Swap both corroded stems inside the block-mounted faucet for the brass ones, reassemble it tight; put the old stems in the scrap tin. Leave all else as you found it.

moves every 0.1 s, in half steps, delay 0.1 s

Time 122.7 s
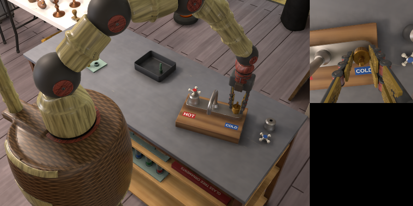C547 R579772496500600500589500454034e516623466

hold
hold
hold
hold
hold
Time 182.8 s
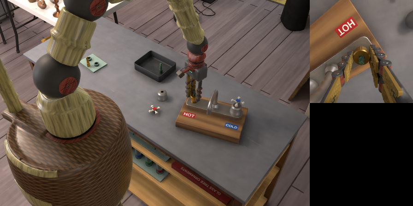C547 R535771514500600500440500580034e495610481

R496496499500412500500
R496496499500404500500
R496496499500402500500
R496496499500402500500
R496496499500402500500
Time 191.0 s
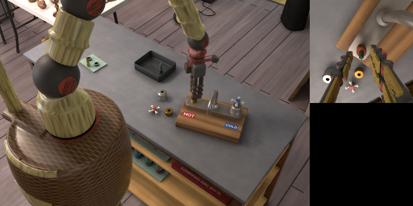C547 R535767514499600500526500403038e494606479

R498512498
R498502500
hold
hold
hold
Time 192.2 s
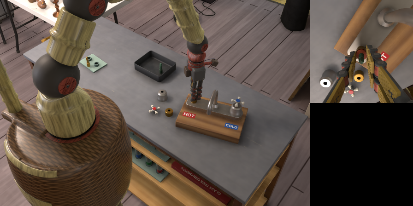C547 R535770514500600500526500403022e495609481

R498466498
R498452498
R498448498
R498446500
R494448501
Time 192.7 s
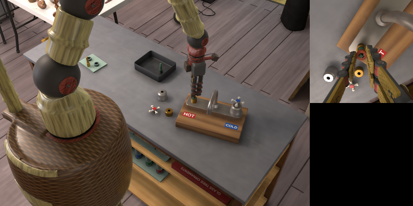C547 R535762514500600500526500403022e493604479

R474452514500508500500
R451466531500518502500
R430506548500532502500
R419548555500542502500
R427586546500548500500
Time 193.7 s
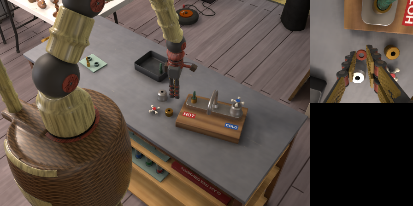C547 R514785529499600499469499405022e486620495

R500540498502508498500
R500528498
R500512498
hold
hold
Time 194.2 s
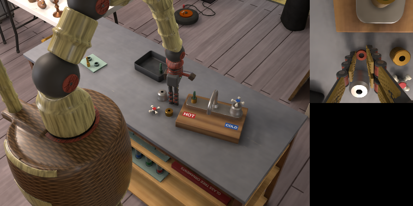C547 R514792529500600500466500406022e487626496

R498498498500500500516
hold
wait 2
R500498498
hold
hold
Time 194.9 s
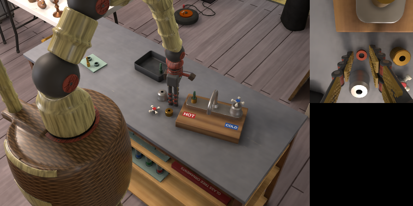C547 R514792529500600500466500406038e487626497

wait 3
R500480498
R500458498500498500491
R503426496500486500500
R503404492500470500500
R514388488500452500500
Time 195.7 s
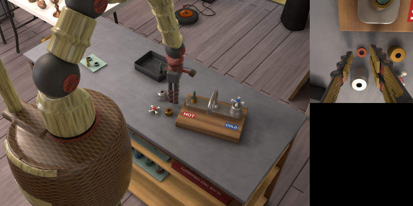C547 R514785529500600500469500405038e486620495

R525384479500440500500
R543390468498434502500
R559402458498432502500
R572434448498438502500
R577464445498448500500
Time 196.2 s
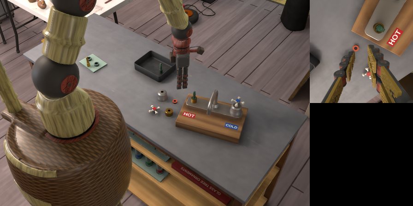C547 R524756522500600500525500403029e485597480

R561498456498464500500
R536516475500480500500
R512518490500492500500
hold
hold
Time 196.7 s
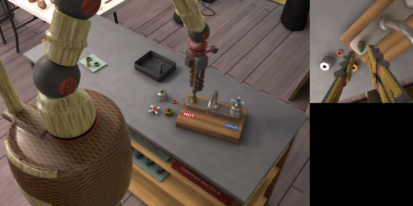C547 R535757514499600500546501411029e491599477

hold
hold
hold
R498512498
R498530498
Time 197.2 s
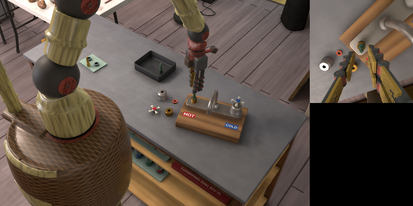C547 R535757514500600500546500411029e491599477

R498544498
R498546500
R498538500
R496526497500500500471
R498512498
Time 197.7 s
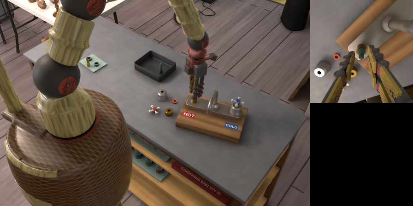C547 R535768514500600500546500411029e494607480

hold
R498498500
hold
hold
hold
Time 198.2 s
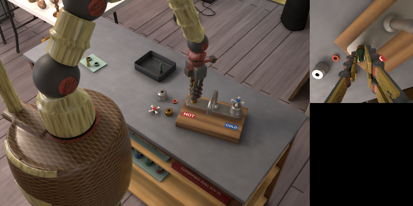C547 R535769514499600500546500411010e495608480

hold
R500494500500526498500
R500494500500554498500
R500492500500584500500
R500490498500602500500
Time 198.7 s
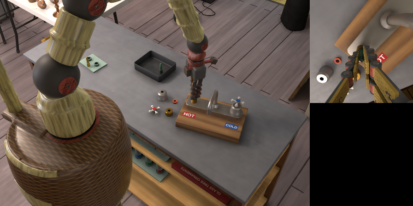C547 R535769514500600500523500403009e494608480

R500488498500612500500
R500486498500612498500
R498486498500612498500
R498486498500614500500
R498486498500614500500
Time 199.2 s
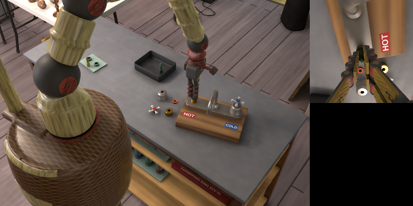C547 R535768514500600500433500426009e494607480

R498486498500614500500
R499486496498612500500
R499486496500612500500
R499486496500614500500
R497486495500614500500
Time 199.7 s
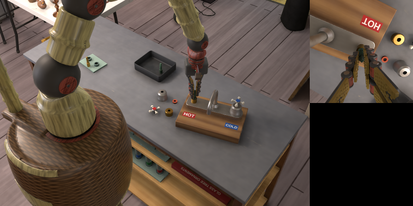C547 R535767514500600501401500515009e494606479

R496486497498614502500
R496486497498614502500
R496486497500614502500
R496486497500612500500
R496486497500612500500
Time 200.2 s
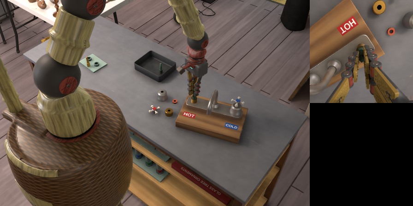C547 R535766514500600500459500591009e493605479

R496486497500614502500
R496486497500614502500
R496486499500614502500
R496488499500612500500
R496488499500612500500
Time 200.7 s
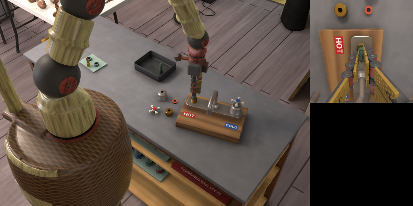C547 R535764514500600500545500589009e493604479

R496490499500612500500
R498492500500614500500
R498494500500614500500
R498492498502610500500
R498492498500594498500
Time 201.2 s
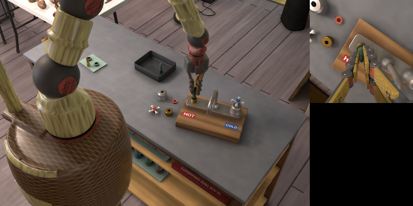C547 R535763514500600500600501502009e492603478

R498492498500574498500
R496494499500544500500
hold
hold
hold
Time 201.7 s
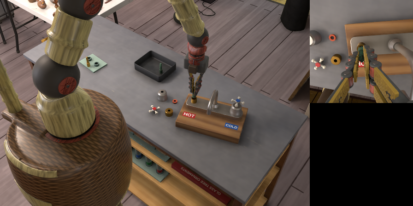C547 R535762514500600500591500459009e492603478

R490482511500494500500
R479468529500488500500
R460464563500474498500
R440474590500458500500
R427484611500444500500
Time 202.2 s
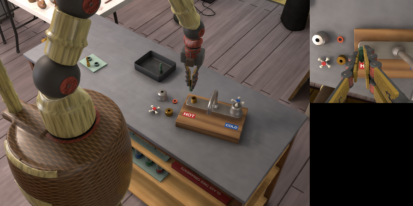C547 R530757523500600500596500470009e488600481

R426490616500436500500
R426494614500430500500
R427498613502424502500
R427502613502422502500
R427508613502422502500
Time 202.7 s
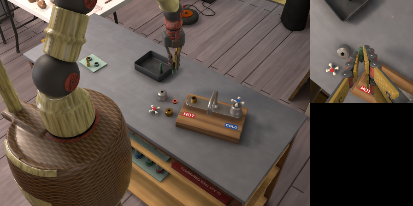C547 R512756553500600499596500529009e476604496

R429516613502424500500
R431522611502428500500
R434534607502434500500
R439548598502442502500
R455570572504456503500
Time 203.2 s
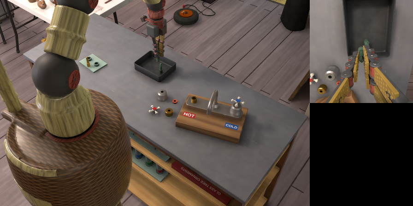C547 R493765584500600498556501583009e464621515

R473586545504470501500
R489580517504484501500
R498558502
R503528496
hold
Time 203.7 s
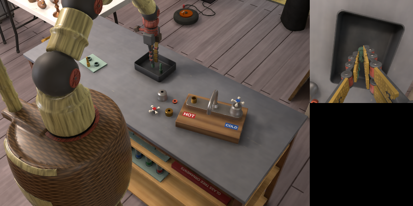C547 R489781590500600499544501590009e463635520

hold
hold
hold
hold
hold
R503496494
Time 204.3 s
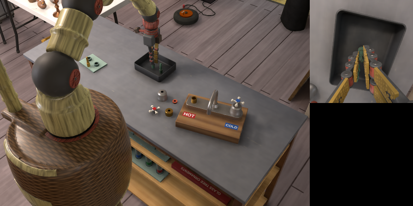C547 R489782590500600500544500590009e463637521

hold
hold
hold
hold
R498500498
R499504496
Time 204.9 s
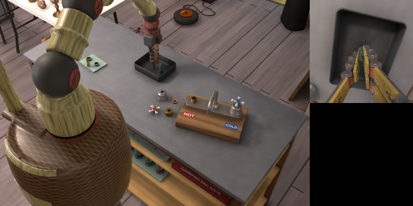C547 R490782590500600500544500590009e463637521

R501508496
R501506496
R500506498
R501496496
hold
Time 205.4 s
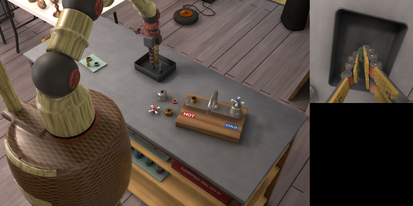C547 R490784590500600500544500590009e463638521

hold
hold
hold
hold
R499496496500500500519
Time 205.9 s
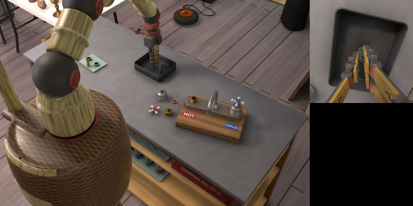C547 R490784590500600500544500590009e463638521

hold
hold
hold
hold
hold
hold
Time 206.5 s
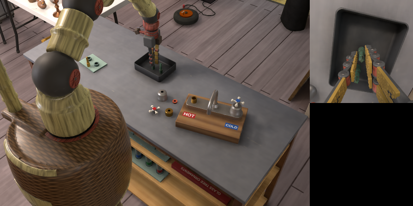C547 R490784590500600500544500590021e463638521

hold
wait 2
R500474498
R500452498
R494430499500496500500
R478430497500490500500
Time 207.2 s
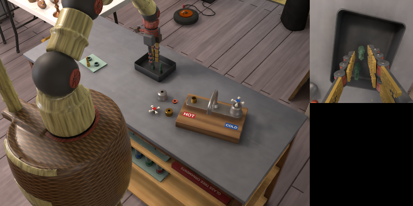C547 R490779590500600500544500590028e463634520

R439440501500474500500
R398458505500458500500
R372474507498440500500
R365482508498428500500
R365486508500420500500
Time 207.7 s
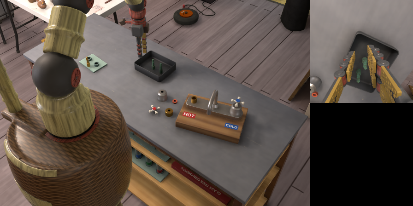C547 R472767592500600500518500598028e452622519

R367488509500416502500
R366490506500414502500
R366494506500412502500
R365498508500416502500
R365500508500420502500
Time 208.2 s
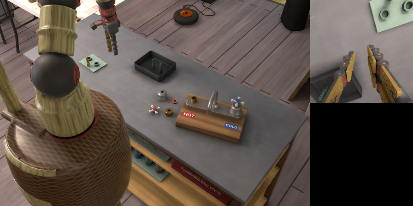C547 R434765595501600500440500580028e428620522

R370506507500430500500
R378510506500442500500
R408514505500460502500
R441516501502476502500
R476512498502490502500
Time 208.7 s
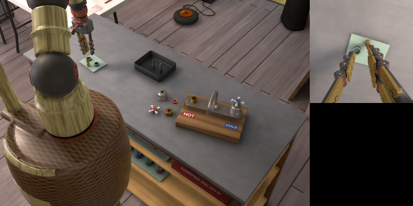C547 R405769598501600499409501541028e413625523

hold
hold
hold
hold
R500512498
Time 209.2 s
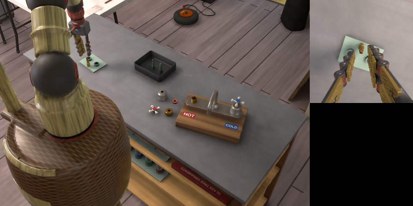C547 R403770598500600500408500538028e412626523

R502528498
R505544497
R502544500
R500536498
R501522496500500500472
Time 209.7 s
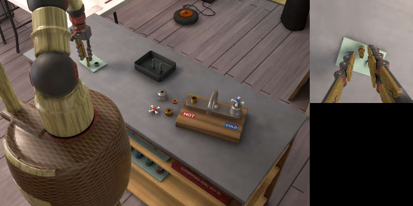C547 R403779599500600500408500539028e412634526

R500508498
hold
R501498496
hold
hold
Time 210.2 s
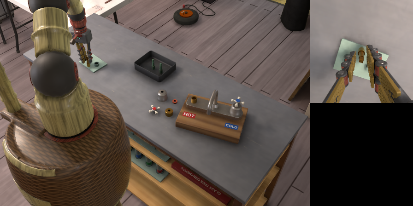C547 R403782599500600500408500539016e412636526

hold
hold
R507476495502498500500
R518456487
R551442467502498500500
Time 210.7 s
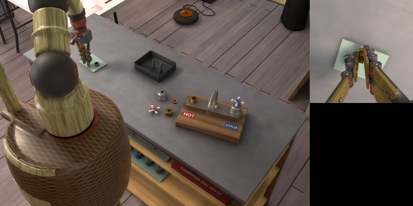C547 R404780598500600500407500538009e413631525

R585448444498496500500
R609456431498494500500
R614464428498494500500
R616472426498492500500
R614474426498492498500
